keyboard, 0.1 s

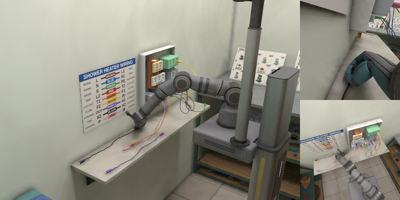R -74 834 1651, -44 81 40, 67 0 74, 0, tips 15 33 90, 16 42 91, 5 37 57. Base. Camera 835, 0 37 93, 100 -1 0

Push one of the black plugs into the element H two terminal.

> d4 f1 s4 thumb 1 2 -1 index 0 -2 -1 middle 0 0 -2
